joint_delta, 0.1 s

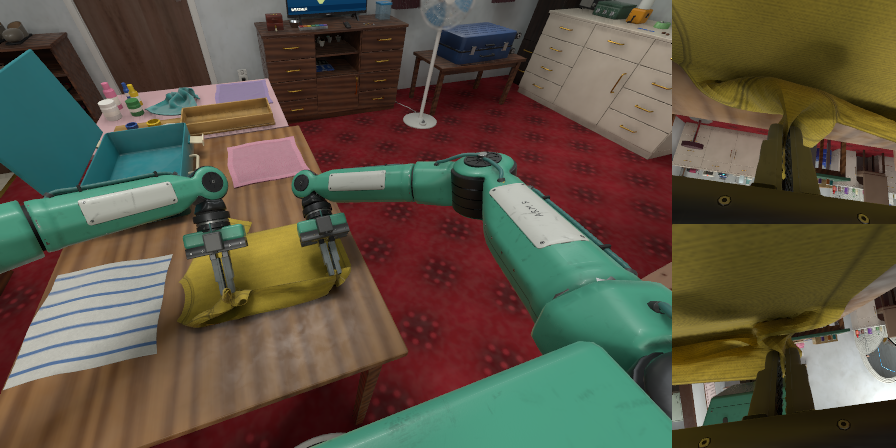R joints 78 24 -101 73 134 -114 54, 485 -134 44, -91 0 -42, 0 -100 0, 4. L joints 86 22 -104 82 128 -100 58, 496 88 64, -73 1 -69, -1 -100 -1, 4. Torso joints 558. Base. Head -18 46. Camera 134 -25 570, 66 -21 -72, -31 -95 0

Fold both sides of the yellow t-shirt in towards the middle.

R502491489479508492489502 L489486499459497486476502 B500500500
